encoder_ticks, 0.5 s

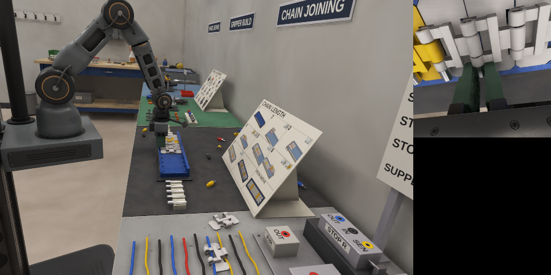R joints 5 34 124 0 23 16, 426 -33 41, 0 0 -100, -35 -94 0, 10. Torso joints 581. Base. Camera 7 -1018 456, 52 79 -33, 85 -52 8
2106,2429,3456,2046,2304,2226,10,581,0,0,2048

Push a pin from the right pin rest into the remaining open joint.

2106,2431,3452,2046,2304,2226,22,581,0,0,2048
